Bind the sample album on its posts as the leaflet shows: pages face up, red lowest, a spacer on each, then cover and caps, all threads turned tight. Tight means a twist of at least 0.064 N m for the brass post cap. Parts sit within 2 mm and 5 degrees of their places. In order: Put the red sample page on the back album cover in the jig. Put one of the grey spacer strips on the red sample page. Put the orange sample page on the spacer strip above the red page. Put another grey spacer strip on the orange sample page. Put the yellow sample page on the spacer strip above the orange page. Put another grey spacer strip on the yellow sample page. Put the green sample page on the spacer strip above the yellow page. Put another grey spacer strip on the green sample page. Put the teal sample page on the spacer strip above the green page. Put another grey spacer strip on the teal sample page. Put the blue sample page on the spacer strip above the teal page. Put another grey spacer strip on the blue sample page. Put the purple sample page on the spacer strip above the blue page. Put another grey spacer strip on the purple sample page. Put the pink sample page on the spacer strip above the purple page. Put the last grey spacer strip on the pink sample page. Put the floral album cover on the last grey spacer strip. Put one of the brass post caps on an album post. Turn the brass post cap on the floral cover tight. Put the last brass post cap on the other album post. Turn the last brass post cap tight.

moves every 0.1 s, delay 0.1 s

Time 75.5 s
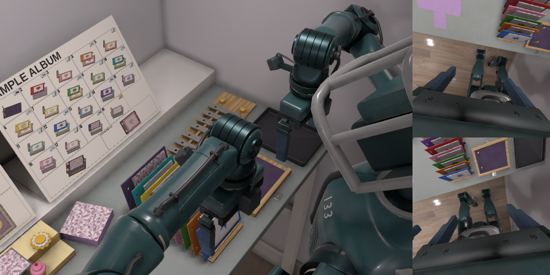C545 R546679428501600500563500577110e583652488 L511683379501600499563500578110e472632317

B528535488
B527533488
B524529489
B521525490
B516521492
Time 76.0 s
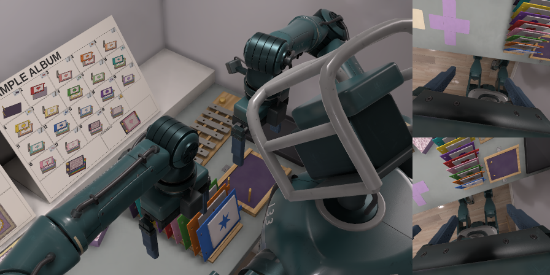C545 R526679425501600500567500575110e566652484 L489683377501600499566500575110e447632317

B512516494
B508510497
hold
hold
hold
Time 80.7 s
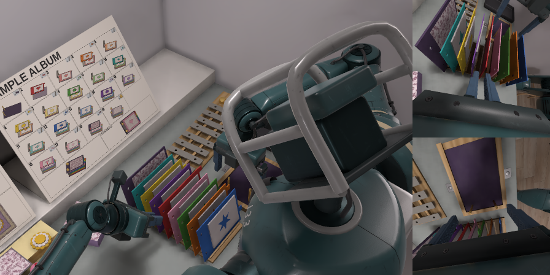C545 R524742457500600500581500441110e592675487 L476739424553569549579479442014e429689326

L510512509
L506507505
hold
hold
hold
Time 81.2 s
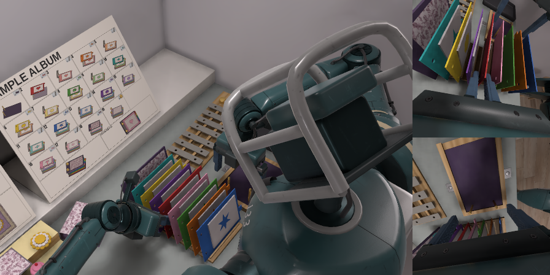C545 R524742457500600500581500441110e592675487 L481743428554569548579479442014e430691332

L500500500500500500486
hold
hold
hold
hold
hold
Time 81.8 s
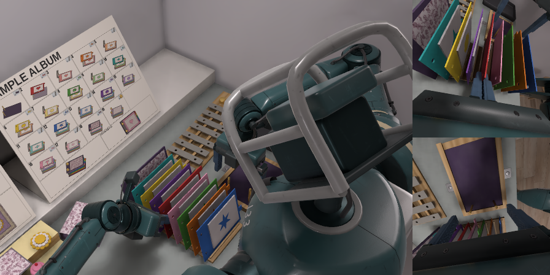C545 R524742457500600500581500441110e592675487 L481743428554569548579479442002e430691332

hold
hold
hold
L494490496
L488477492
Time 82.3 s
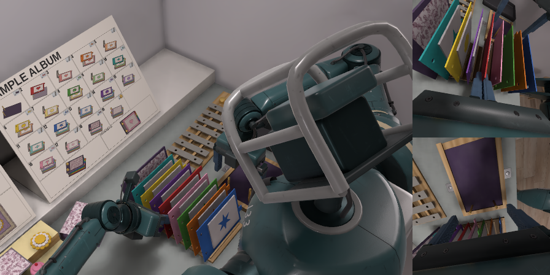C545 R524742457500600500581500441110e592675487 L481743428554569548579479442002e430692332

L481464488
L478457486
L476452485e496476479
L475453486499500500500
L473458493497499497500
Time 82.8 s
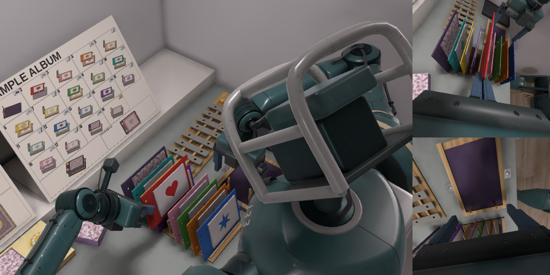C545 R524742457500600500581500441110e592675487 L470722421554569548579479442002e427680320

L471469503495498493500
L472486517492497489500
L476501528490497486500
L486508533489496485500
R500499500 L497509534489495485500e505505544
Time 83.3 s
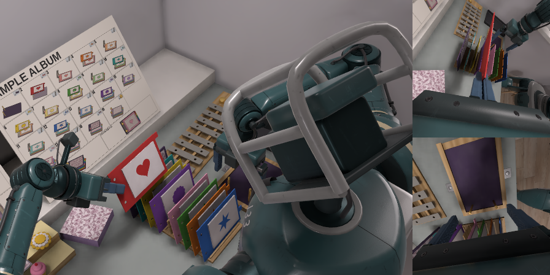C545 R524742457500600500581500441110e592675487 L456713428564565542575458450002e428681333

R499490501 L510508534488495485500
R495478502501499502500 L521507534489496485500
R484467505502497507500 L531506533489496485500
R474462507503495512500 L538506533489495485500
R468459509504495514500e497485500 L543505533489495485500e518511535
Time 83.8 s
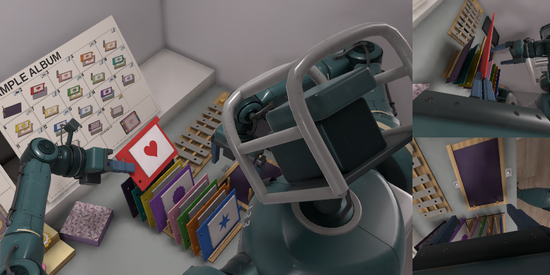C545 R520734458495600502582505443110e592673487 L463716444577554535564431465002e432684352

R465458509504494515500e495485500 L546505533489496485500e521510535
R464461509504494515500e493488500 L546505532489496485500e524514534
R465467509504495514500 L544505531490496486500e527519532
R472482507503496511500 L535503525492496489500
R480497505502498507500 L524502517495497492500
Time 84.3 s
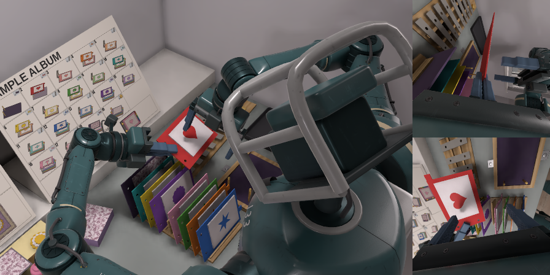C545 R502713463469595507582530452110e589666487 L487719462587538531544411486002e445692371

R489503502 L511501509
R496502500501500501500 L504501503499500499500
hold
L500499499500500500500
hold
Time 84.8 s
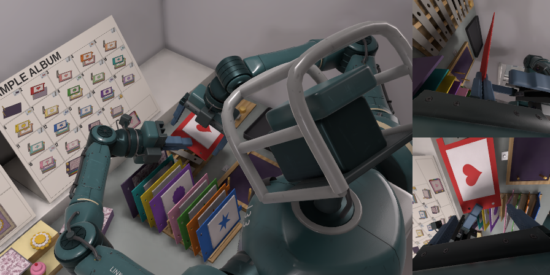C545 R497712464463592509581537455110e587667487 L493719467589534531538408492002e449694375

R500500500
hold
hold
R498506502
R496513503500500501500
R495516503
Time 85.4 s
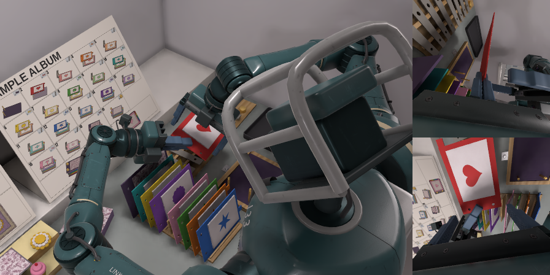C545 R496713465463592509581537455110e587667487 L493719466589534531538408492002e449694375

R495515503
R495514502 L500500500
R496511502
R497506501
hold
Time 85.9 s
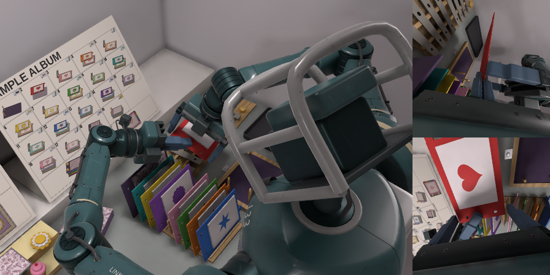C545 R494721466462592509581537455110e585670488 L493719466589534531538408492002e449694375

hold
R500500500501500500486
hold
R500500499500500500500
hold
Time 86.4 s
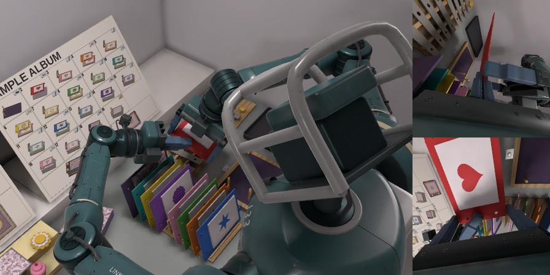C545 R493722466462592509581538455105e585671488 L493719466589534531538408492002e449694375

L500500500500500500512
hold
hold
hold
L499500500
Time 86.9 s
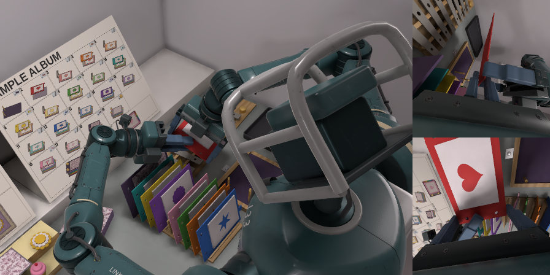C545 R493722466462592509581538455104e585671488 L493719466589534531538408492014e449694375

L491497497
L480493493
L469489485502500502500
R502500500 L464488479503501504500e481489480
R508501498499501497500 L468493472506503508500e478489473
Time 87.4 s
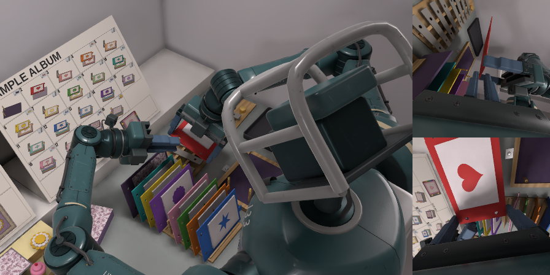C545 R494722466462592509581538455104e585671488 L484716462588535532540409490014e446693372

R516504495498502494500 L475498468509504512500
R527512492497504490500 L478500466510504514500
R536520490496505487500 L478499466510504514500
R541525489496505485500 L479500466511504514500
R542526488496505485500 L479500467511504514500e485490462
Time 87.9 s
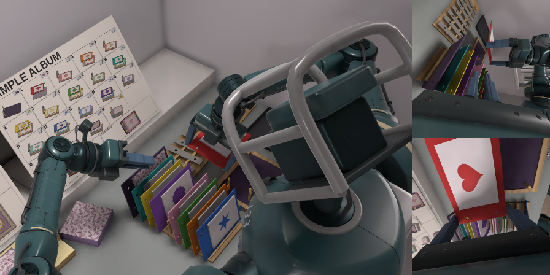C545 R509729462480598505583520447104e589672487 L469715443579550534560425471014e433688350

R539526488496505485500e507505499 L479500468510504514500
R535525490496505487500e507504499 L480499469509504513500
R524522493497503491500 L483500475507503510500
R513518496498502495500 L488500483505502507500
R505510499 L495500492
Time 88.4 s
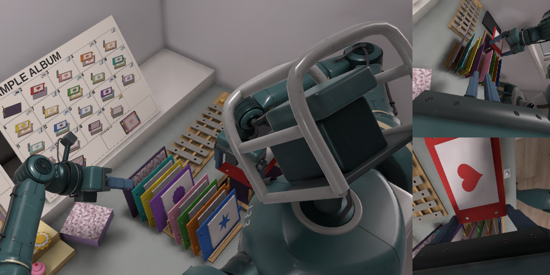C545 R524740457499600500581501441104e593674487 L460715429570560539571444458014e428684335

hold
hold
hold
R500505500501500500500
R500509501
R500510501501500500500
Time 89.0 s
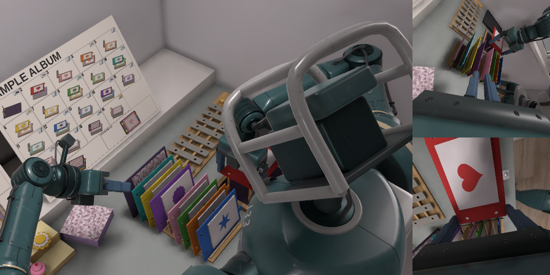C545 R525744457500600501581500441104e593676487 L460715428570560539572445457014e428684332

R499508500
R500508499
R500507500
R500504501
hold
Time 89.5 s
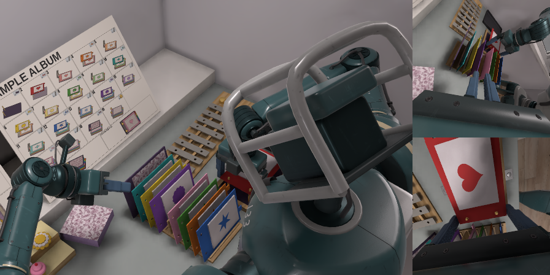C545 R525748457500600501581501441104e592678487 L460715428570560539572445457014e428684333

R500500500
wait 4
R500507500
R500515500
R500517500
R500514500500500500510
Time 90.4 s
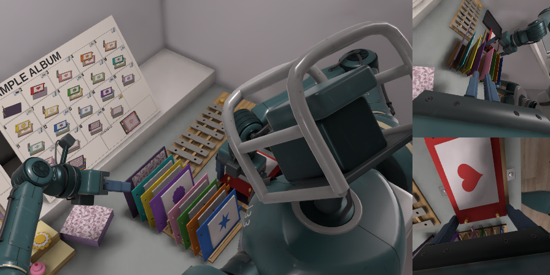C545 R525751457500600501581501441104e592679487 L460715428570560539572445457014e428684333

R500508500
R500503500
hold
R500498500
R500489500
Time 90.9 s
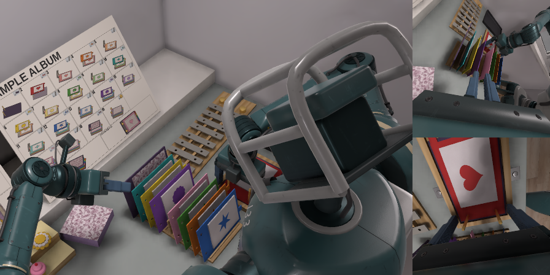C545 R525755457500600501581501441110e591681486 L460715428570560539572445457014e428684333

R499477501
R495466504
R490463510e497482502
R478475521500499500500
R467490531
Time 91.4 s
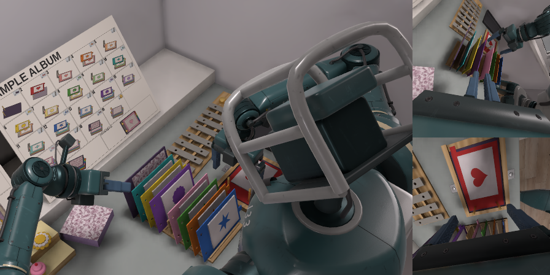C545 R521740460500600501581501441110e591675487 L460715428570560539572445457014e428684333

R461498535500498499500
R460499535500498500500 L501501499501500501500
R458500532500498501500 L508504492502501503500
R455501528500498501500 L516508483504502506500
R453504520500497500500 L526513473507503509500
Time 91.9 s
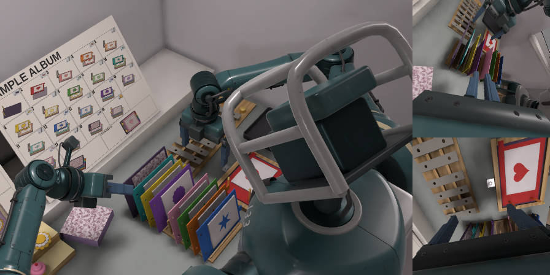C545 R498740479500600500583500444110e572675487 L463716425567562540573450454014e428685328

R455508512500497500500 L533516466509503512500
R468514506500498501500e469504492 L536518465509503512500
R484517503 L537520469509503512500
R495513501 L537523480507503510500
R498505500 L534525491505503507500e501505500
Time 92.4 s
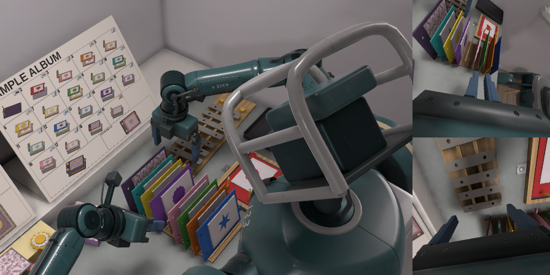C545 R484746483500600500584500446110e558677484 L482727409555569547579475444014e430686312

L526524501503502503500
L518518506
L510511505500500501500
L503504502500500501500
hold
